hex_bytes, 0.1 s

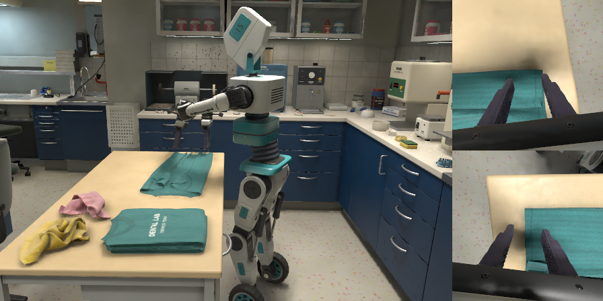R -108 574 2231, 0 100 0, -16 0 -99, 52. L -296 574 2211, -21 98 1, 6 0 100, 52. Base. Camera 1442, 0 26 97, 100 -2 0

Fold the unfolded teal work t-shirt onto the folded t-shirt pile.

7F981885D80280579A9797D682284F7F17F27F797C800800800
